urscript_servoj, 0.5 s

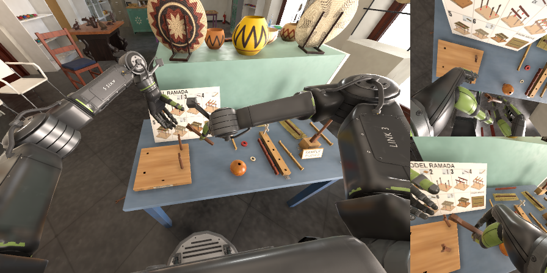R joints 99 34 -105 122 -129 78 -42, 475 -57 1010, 16 42 -89, 84 -53 -10, 4, tips 15 32 124, 16 57 126, 6 45 63, -10 42 56, -21 39 53. L joints 86 19 -71 58 -78 98 -86, 541 38 1066, -50 -73 -47, -33 -35 88, 96, tips 15 12 123, 21 -106 124, 4 -106 125, -13 -107 122, -28 -104 102. Torso joints 452. Base. Head -8 48. Camera 103 -11 1419, 66 -9 -74, -14 -99 0
servoj([1.7362, 0.5897, -1.8269, 2.1341, -2.2452, 1.3632, -0.7249]) # right
rq_move(246) # right
set_thumb([0.015, 0.032, 0.124]) # right
set_index([0.016, 0.057, 0.126]) # right
set_middle([0.006, 0.045, 0.063]) # right
set_ring([-0.010, 0.042, 0.056]) # right
set_little([-0.021, 0.039, 0.053]) # right
servoj([1.4979, 0.3400, -1.2477, 1.0132, -1.3591, 1.7028, -1.5054]) # left
rq_move(0) # left
set_thumb([0.015, 0.012, 0.123]) # left
set_index([0.021, -0.106, 0.124]) # left
set_middle([0.004, -0.106, 0.125]) # left
set_ring([-0.013, -0.107, 0.122]) # left
set_little([-0.028, -0.104, 0.102]) # left
set_torso([0.452])
set_base([0.000, 0.000, 0.0000])
set_head([-0.1403, 0.8324])

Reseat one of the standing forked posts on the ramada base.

rq_move(255) # right
set_thumb([0.016, 0.045, 0.120]) # right
set_index([0.018, 0.045, 0.122]) # right
set_middle([0.006, 0.044, 0.063]) # right
set_ring([-0.010, 0.043, 0.055]) # right
set_little([-0.020, 0.040, 0.053]) # right
servoj([1.4819, 0.3501, -1.2395, 1.0197, -1.3491, 1.6880, -1.4892]) # left
set_index([0.019, -0.106, 0.124]) # left
set_middle([0.004, -0.086, 0.122]) # left
set_ring([-0.013, -0.096, 0.122]) # left
set_little([-0.028, -0.100, 0.104]) # left
set_base([0.000, 0.000, -0.0003])
